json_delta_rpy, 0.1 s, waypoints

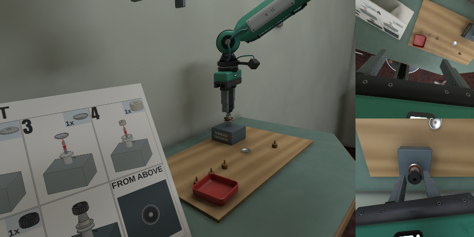R 594 -408 926, 0 0 -100, 0 100 0, 35. L 558 -57 1216, 0 0 -100, 0 -100 0, 110. Base. Camera 256 303 1126, 59 -75 -28, -80 -60 -7

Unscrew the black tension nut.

{"right": {"position": {"x": -0.9, "y": -0.1, "z": 0.1}, "rotation": {"roll": 0.2, "pitch": 0.1, "yaw": -43.9}}, "left": {"position": {"x": 0.0, "y": 0.3, "z": 0.1}, "rotation": {"roll": -0.1, "pitch": -0.1, "yaw": 0.0}}}
